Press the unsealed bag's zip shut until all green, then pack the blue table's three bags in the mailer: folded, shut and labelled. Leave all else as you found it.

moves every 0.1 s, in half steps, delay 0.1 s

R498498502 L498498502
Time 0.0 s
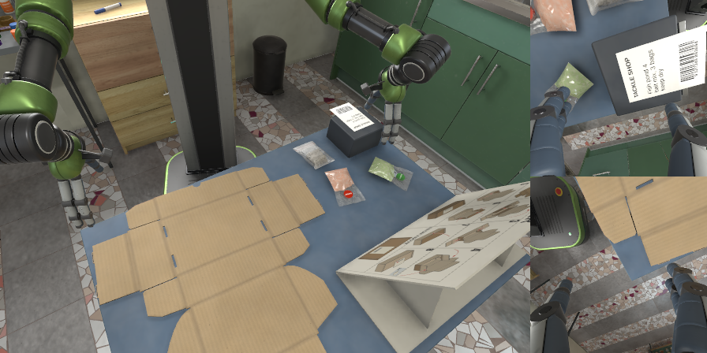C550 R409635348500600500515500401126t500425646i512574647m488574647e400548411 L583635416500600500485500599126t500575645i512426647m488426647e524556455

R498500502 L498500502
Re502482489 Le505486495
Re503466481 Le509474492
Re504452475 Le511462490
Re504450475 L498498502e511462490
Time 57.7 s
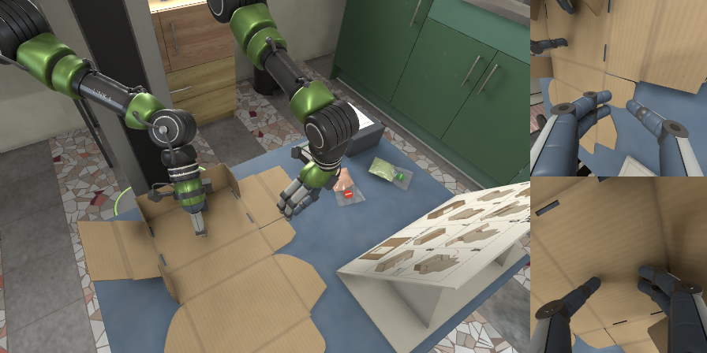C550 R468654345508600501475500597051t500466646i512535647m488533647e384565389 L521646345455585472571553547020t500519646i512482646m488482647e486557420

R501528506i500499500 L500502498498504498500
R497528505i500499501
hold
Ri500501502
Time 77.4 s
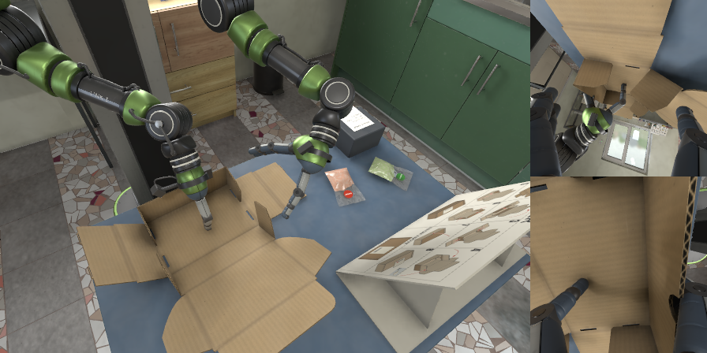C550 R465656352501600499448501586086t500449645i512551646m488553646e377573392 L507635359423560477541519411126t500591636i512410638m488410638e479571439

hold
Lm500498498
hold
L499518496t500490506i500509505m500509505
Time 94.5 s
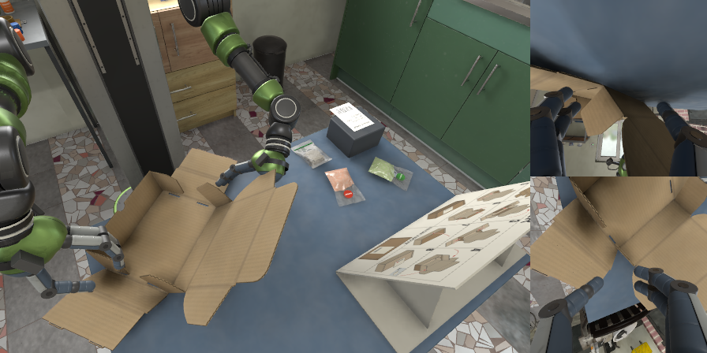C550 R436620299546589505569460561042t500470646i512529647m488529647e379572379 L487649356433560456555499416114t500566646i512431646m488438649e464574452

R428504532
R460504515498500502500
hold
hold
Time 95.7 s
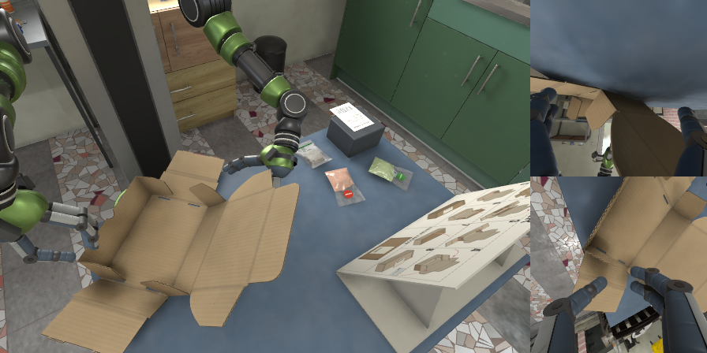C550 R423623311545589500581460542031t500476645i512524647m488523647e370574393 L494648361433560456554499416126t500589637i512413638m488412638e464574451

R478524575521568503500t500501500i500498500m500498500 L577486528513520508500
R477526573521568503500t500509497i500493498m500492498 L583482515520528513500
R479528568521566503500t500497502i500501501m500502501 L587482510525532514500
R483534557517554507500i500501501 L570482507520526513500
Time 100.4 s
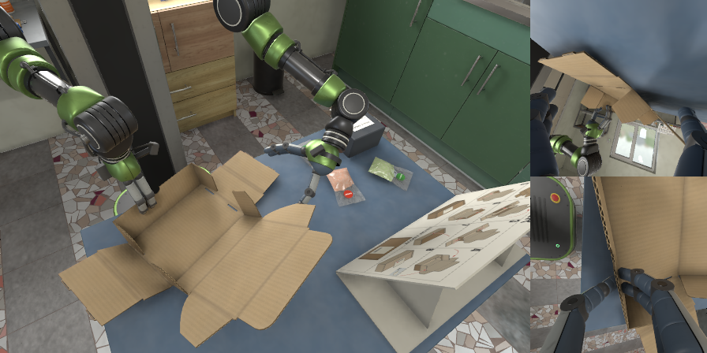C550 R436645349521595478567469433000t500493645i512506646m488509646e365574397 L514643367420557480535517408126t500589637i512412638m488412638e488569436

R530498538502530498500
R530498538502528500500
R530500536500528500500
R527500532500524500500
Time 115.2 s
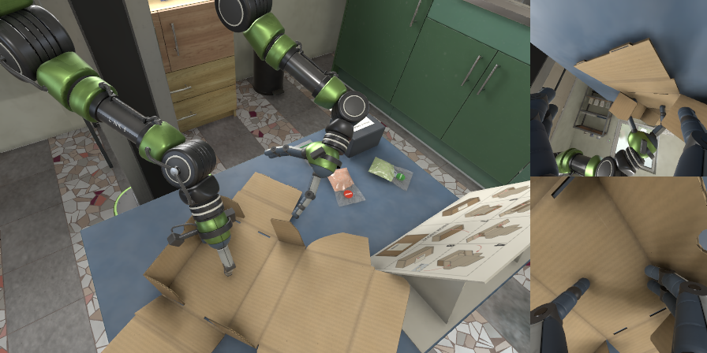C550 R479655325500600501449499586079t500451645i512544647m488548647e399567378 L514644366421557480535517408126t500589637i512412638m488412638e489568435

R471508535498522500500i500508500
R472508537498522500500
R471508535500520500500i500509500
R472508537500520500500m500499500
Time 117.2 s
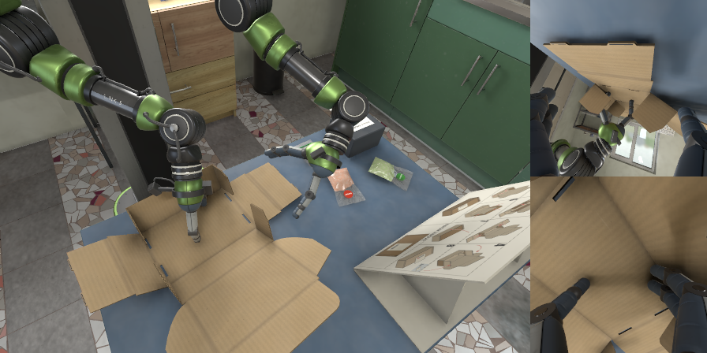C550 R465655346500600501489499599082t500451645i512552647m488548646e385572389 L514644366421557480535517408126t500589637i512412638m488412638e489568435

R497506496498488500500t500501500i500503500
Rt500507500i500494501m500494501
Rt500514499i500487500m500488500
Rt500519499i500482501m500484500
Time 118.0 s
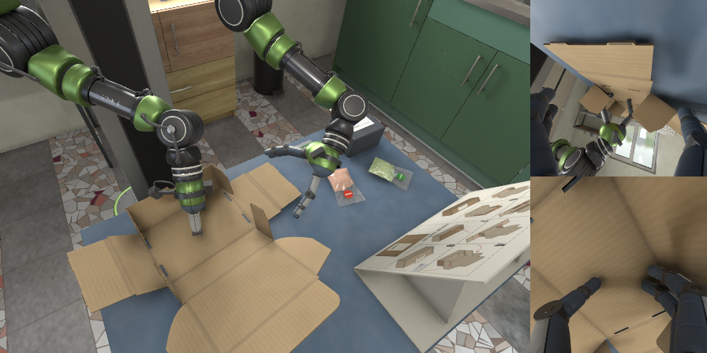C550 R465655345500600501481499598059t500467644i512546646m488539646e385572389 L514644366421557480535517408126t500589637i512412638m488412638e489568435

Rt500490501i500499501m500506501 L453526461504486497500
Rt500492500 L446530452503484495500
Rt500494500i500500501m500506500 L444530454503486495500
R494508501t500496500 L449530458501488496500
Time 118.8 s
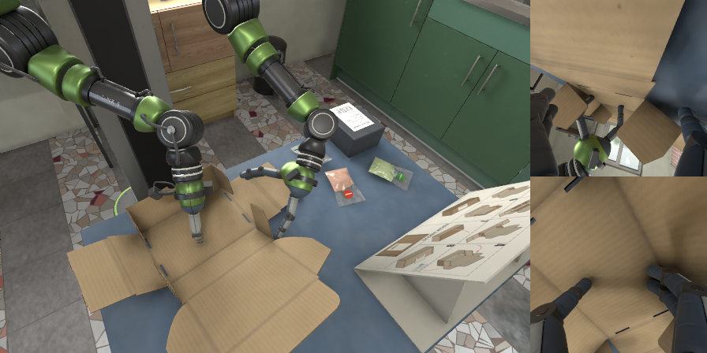C550 R465655344500600500481500598077t500453645i512547646m488546646e385572389 L501653354425560473546518413126t500589637i512412638m488412638e482570435

R501446494t500479499i500523499m500524499 L472494478
R507412491t500488500i500515500m500514500 L482492489498504502500
R505398493500498500500t500497500i500505500m500503500 L491492495
R501396496502494500500i500498500 L496494501498502500500
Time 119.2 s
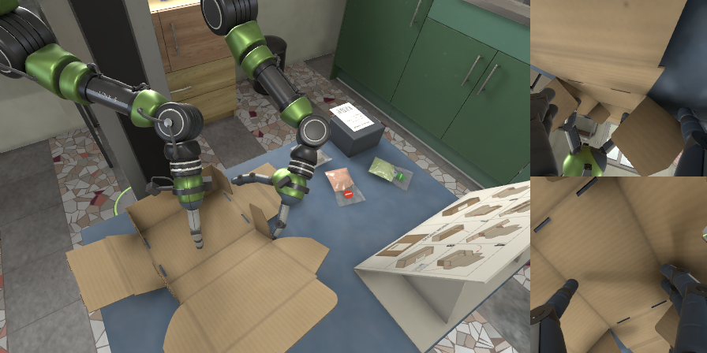C550 R466648343500600500481500598118t500432645i512567646m488568646e383573389 L496653349424559474545518412126t500589637i512412638m488412638e481570433

R491416508502484500500i500497500m500497500
R478446524502468502500
R464474540504454501500m500499500
R453492548505446503500
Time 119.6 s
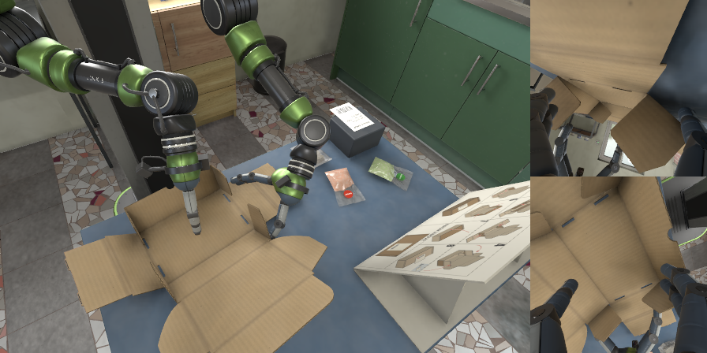C550 R465634344500600501473499596115t500433645i512565646m488565646e379573391 L496652349423559474544518412126t500589637i512412638m488412638e481570433

R453502548504446501500
R458514543504450501500 L498500500
R471536533504462501500
R483562519
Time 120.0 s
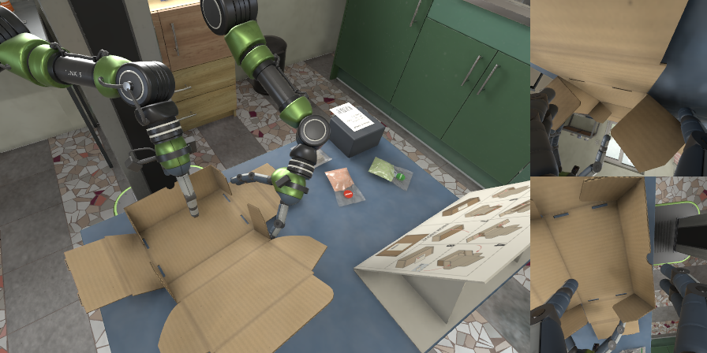C550 R458633352498600503445497584115t500433645i512565646m488565646e368574395 L496652349423559474544518412126t500589637i512412638m488412638e481570433

R495580505
R500586500
R502578498
R502568498
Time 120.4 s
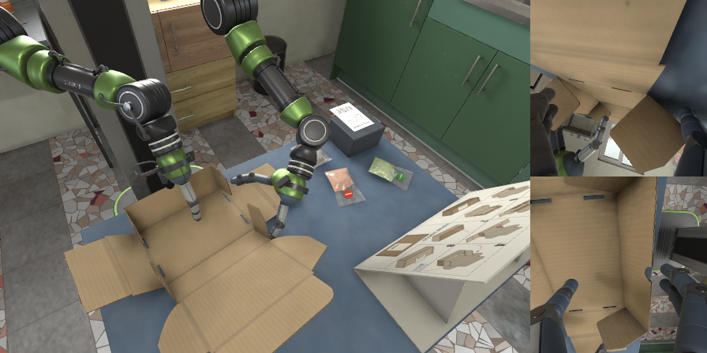C550 R456645354497600504438495578115t500433645i512565646m488565646e367574395 L496652349423559474544518412126t500589637i512412638m488412638e481570433

R501554496t500509500i500491500m500491500
R502544498t500512500i500488500m500488500
R502532498t500512500i500488500m500488500
R500522498502498502500t500512500i500488500m500494500
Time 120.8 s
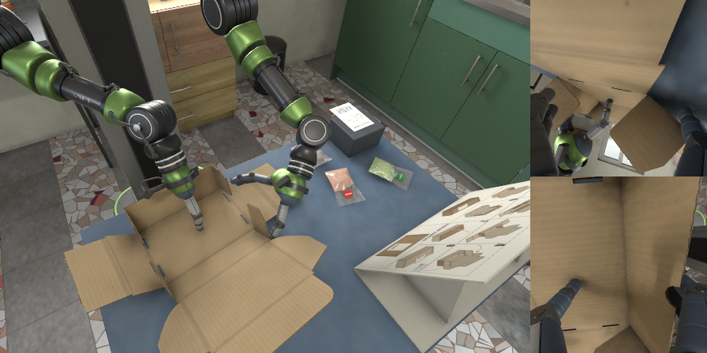C550 R457655353497600504438495578101t500440645i512558647m488558647e370574394 L496652349423559474544518412126t500589637i512412638m488412638e481570433

R500518498507498505500t500514500i500489500m500502500
R501516496t500508501i500497500m500494501
R501516496509500507500
R499518496507500507500i500502501
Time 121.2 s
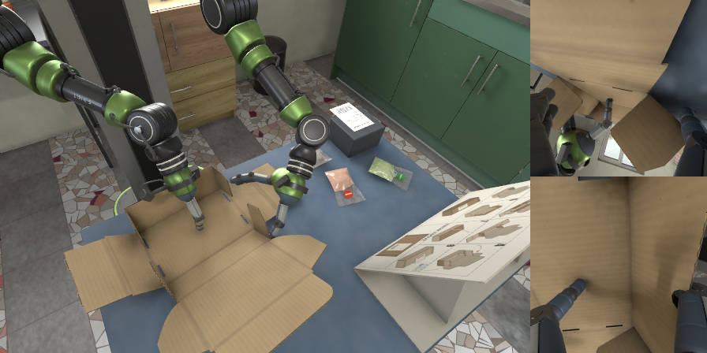C550 R458655352498600503438496578088t500447644i512547646m488558646e371574394 L495652349424559474544518412126t500589636i512412638m488412638e481569433

R499518496509500509500
R499518496
R499518496509500509500
R501518496
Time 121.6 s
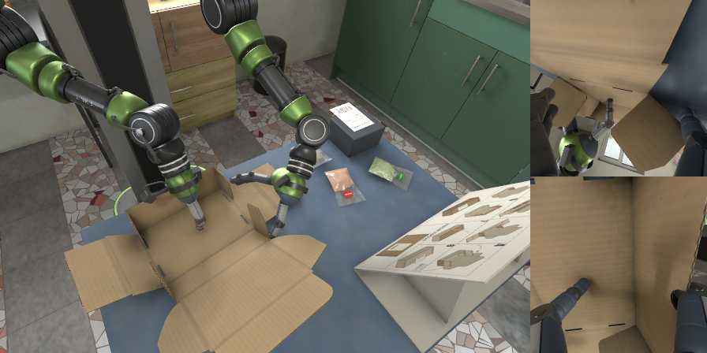C550 R459655351497600505438494578083t500452645i512549647m488554646e373574393 L495652350424559474544518412126t500589636i512412638m488412638e481570433

R501520496509500509500
R501520496509500509500
R499520496509498509500
R501520496509498509500
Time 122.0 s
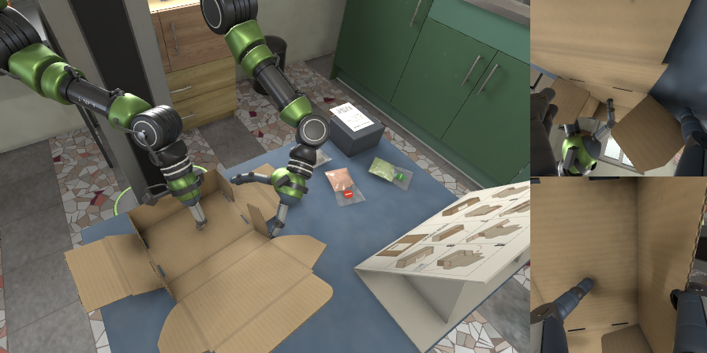C550 R460655350495600507438492578077t500456645i512549647m488552646e376574392 L495652349424559474544518412126t500589636i512412638m488412638e481570433

R501520496509500509500
R499520496t500501501i500491499m500488500
R498520498t500500501
Rt500500501i500491499m500489500
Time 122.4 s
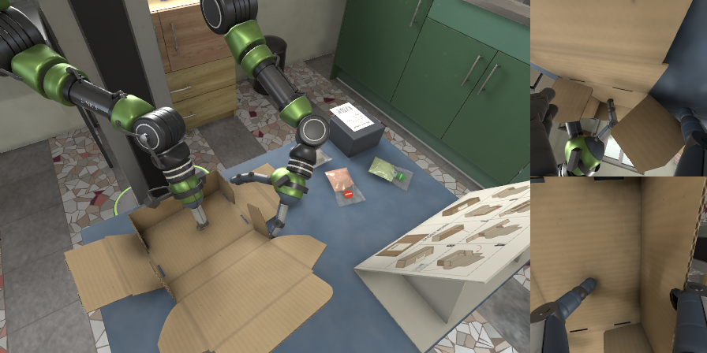C550 R461654349494599509438489578071t500461644i512547647m488550646e378573391 L495652350424559474544518412126t500589636i512412638m488412638e481570433

Rt500500501i500491500m500492500
Rt500500501m500491500
Rt500501501i500490500
Rm500491500
Rt500499501i500492500m500492500
Rt500497502i500493500m500494500
Rt500496502i500494500m500495500
Rt500495502i500495500
Rm500496500
L502500500
Rt500494501i500496500
hold
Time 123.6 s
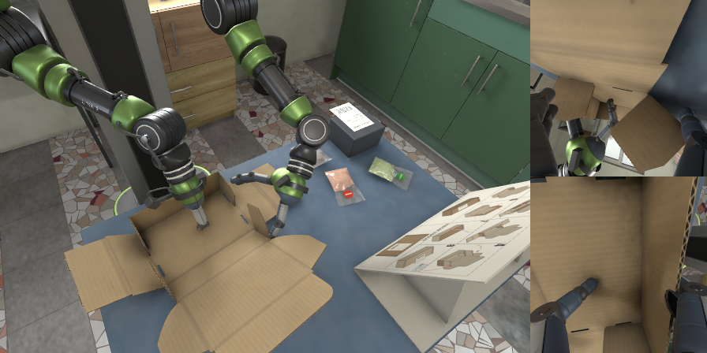C550 R461655348493599509438489578067t500462644i512546647m488546646e378573391 L496652350423559474544518412126t500589637i512412638m488412638e481570433

Rm500497500
Rt500494502
hold
L498500500498500500500
L492494503488500504500
L485488510477500508500
L477484522469500509500
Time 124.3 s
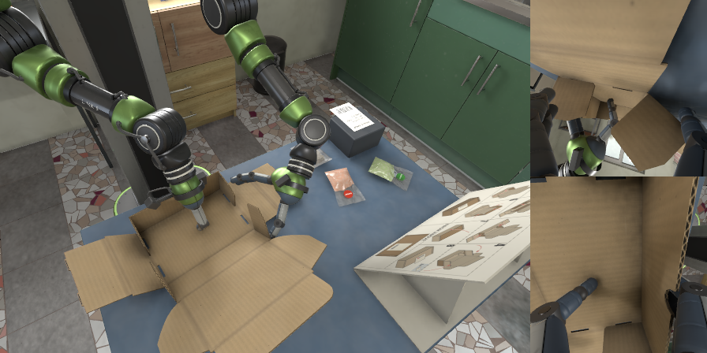C550 R461655348493599509438489578067t500462644i512546647m488546646e378573391 L495652350423558473544516412126t500589636i512412638m488412638e481570433

L471482531467500509500
L467486534471498507500
L466492530476494504500t500499501
L475496520
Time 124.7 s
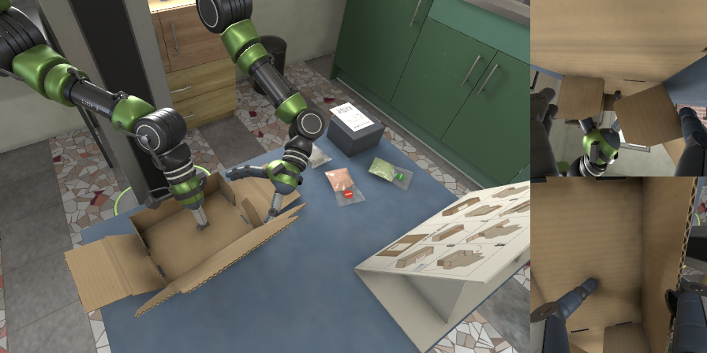C550 R461655348493599509438489578067t500462644i512547647m488546646e378573391 L491649354421548463544503410126t500590636i512412638m488412638e477572439

Lt500498501
L494498503496500501500t500497502
Lt500496502
hold
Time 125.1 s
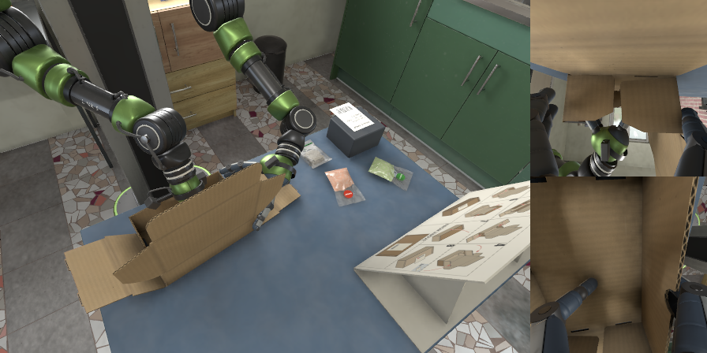C550 R461655348493599509438489578067t500462644i512547647m488546646e378573391 L489648356422545458547498412126t500591636i512412638m488412638e473573443

Lt500496502
hold
Lt500497502
hold
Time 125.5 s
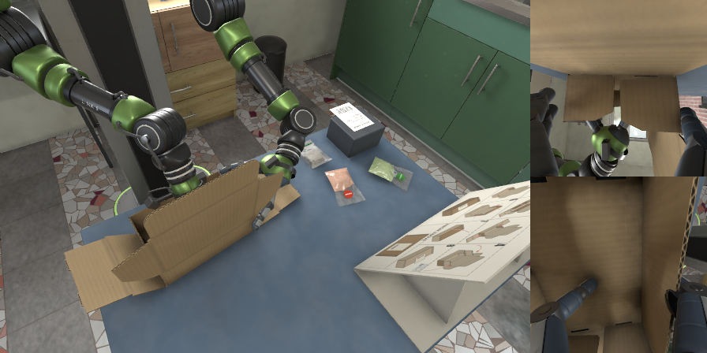C550 R461655348493599509438489578067t500462644i512547647m488546646e378573391 L489648356421545457547497412126t500589636i512412638m488412638e473573443

L494500499500498500500
L484500503500490502500
L478500502500482502500
L477500498500478502500t500497502
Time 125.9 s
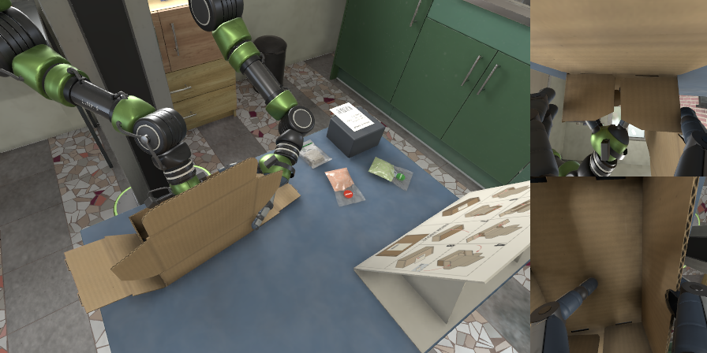C550 R461655348493599509438489578067t500462644i512547647m488547646e378573391 L488648356423544455550498413126t500589636i512412638m488412638e472573444

L483500493500480500500
hold
L495502493500494500500t500496502
hold
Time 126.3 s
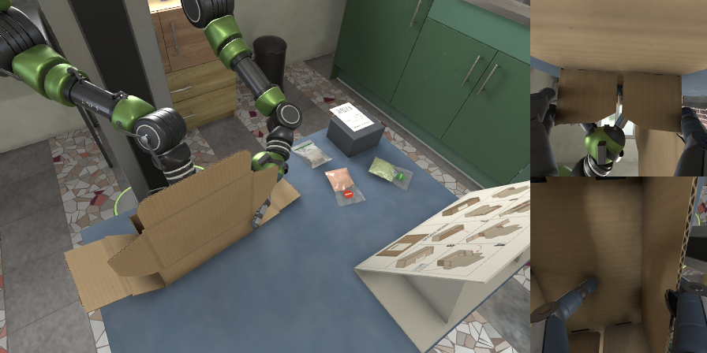C550 R461654348493599508438489578067t500462644i512547647m488547646e378573391 L486648356428544447559498419126t500590636i512412638m488412638e467574449

Lt500496502
hold
Lt500495502i500504502m500504502
Lt500486507i500512506m500512506
Lt500475510i500519508m500520508
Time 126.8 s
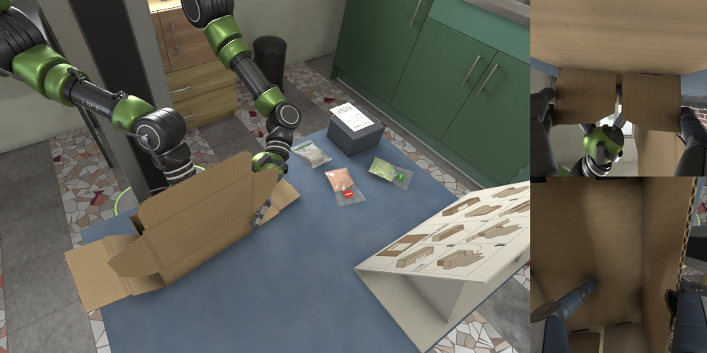C550 R461654348493599508438489578067t500462644i512547647m488547646e378573391 L486648355428543446559498420126t500588637i512413638m488412638e466574449

Lt500467511i500525509m500526510
Lt500470510m500524509
Lt500472509i500522508m500522508
hold
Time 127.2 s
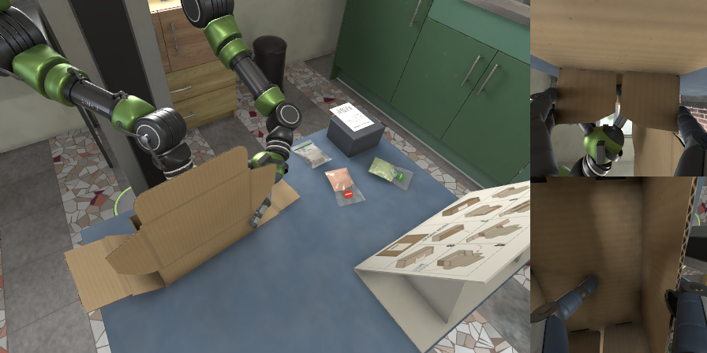C550 R461654348493599508438489578067t500462644i512547647m488547646e378573391 L486648355428543446559498420126t500584638i512416640m488416639e466574449

hold
Lt500487506i500511505m500511505
Lt500500501i500500501m500500501
Lt500501499i500499499m500499499
hold
Lm500501500
hold
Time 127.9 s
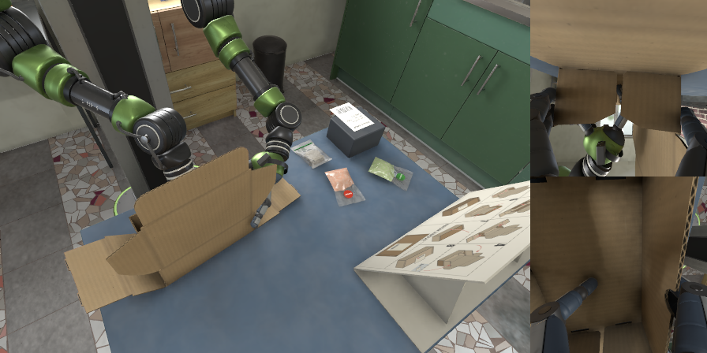C550 R461654348493599509438489578067t500462644i512547647m488547646e378573391 L485648355428543446559498419126t500588636i512414639m488414638e466574449

Lt500497502
Li500501501
Lt500498502i500499500m500500499
hold
Li500499499
hold
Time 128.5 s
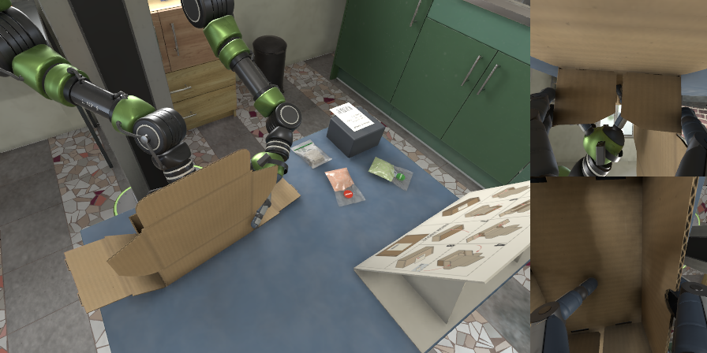C550 R461654348493599509438489578067t500462644i512547647m488547646e378573391 L485648355428543446559498419126t500589636i512413638m488413637e466574449

Lt500496502m500500501
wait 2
R494512503 Lt500496502
R493504505
R493496505 Lm500501500
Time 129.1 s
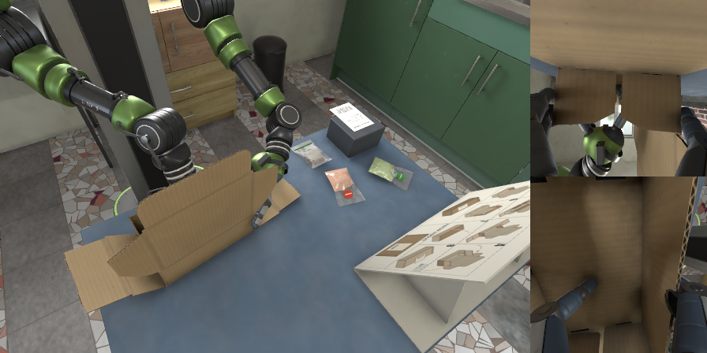C550 R461654348493599509438489578068t500462644i512546647m488546646e378573391 L486648355428543446559498419126t500588636i512413638m488412637e466574449

R493486505 Lt500496502
R493466507
R491444508t500502500i500495500m500495500
R487422508t500515498i500486499m500486499 Lm500502501
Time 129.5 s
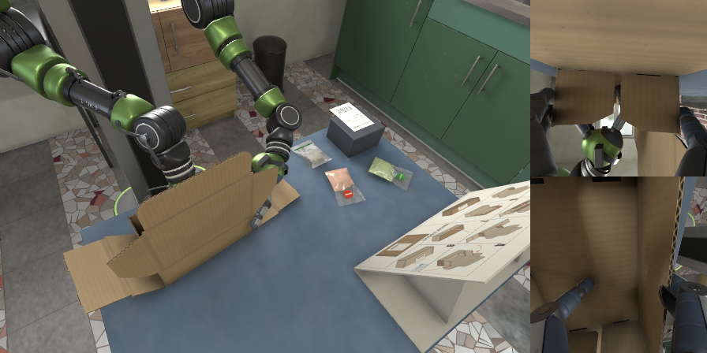C550 R460653349492599511438486578070t500457646i512544647m488544646e377573391 L486648355428544446559498419126t500587637i512412637m488411637e466574449

R485408507t500528494i500477496m500477497 Li500501501
R484398501502502500500t500534489i500472493m500473494 Li500502501m500503502
R481396495504506499500t500521492i500482495m500481495 Lt500498501i500501501
R475408482506516499500t500517493i500481495m500479494 Lm500500501
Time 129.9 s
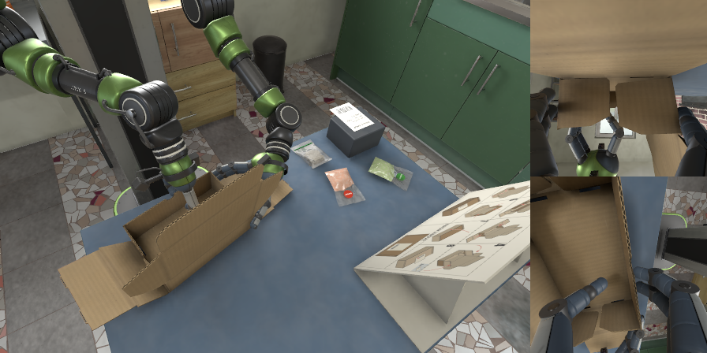C550 R458638350491599511438486577026t500482641i512523644m488525644e373574393 L486648355428544446559498419126t500586637i512413638m488413637e466574449

R467426469510528498500t500513496i500483496m500481495 Lt500499501m500499500
R454454453515544495500t500513496i500485496m500484496 Lt500502500i500499499m500498499
R445472438519558493500t500483511i500512507m500512507 Lt500502499
R440488429521568491500t500482510i500515507m500515507 Lt500502499m500499499
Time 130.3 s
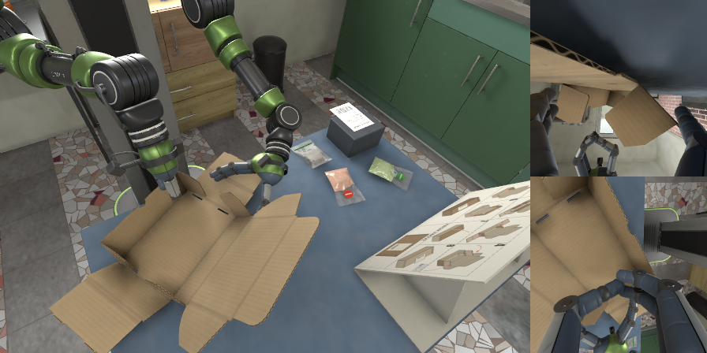C550 R453625346495598517449483584000t500499635i512505640m488505639e372574393 L485648355428544447559498419126t500585638i512413638m488413638e466574449

R438492427523572490500t500482509 Lt500502498
R437496425523572490500
R437496425523572490500
R437496425523572492500
